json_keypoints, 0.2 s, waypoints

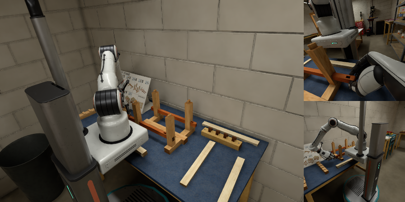R 326 268 96, 1 -70 -71, -100 -3 1, 14, tips 21 48 176, 33 83 178, 8 83 177, -15 61 79, -31 59 72. Base. Camera -316 -684 804, 61 64 -47, 68 -72 -10
{"arm": {"points": [324.9, 352.2, 180.9, 343.1, 268.2, 95.5, 309.6, 267.3, 95.8], "thumb": [21.3, 47.9, 175.8], "index": [32.9, 83.0, 178.3], "middle": [8.4, 82.6, 177.3], "ring": [-14.7, 60.7, 79.5], "little": [-31.0, 59.2, 72.3]}, "base": [0.0, 0.0, 0.000]}

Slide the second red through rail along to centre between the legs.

{"arm": {"points": [325.5, 347.1, 181.3, 336.9, 263.1, 95.8, 316.9, 262.6, 96.0], "thumb": [24.5, 81.8, 161.9], "index": [30.3, 64.6, 171.4], "middle": [7.5, 66.7, 169.1], "ring": [-14.3, 60.6, 79.4], "little": [-30.3, 59.1, 72.4]}, "base": [0.1, -0.2, 0.000]}
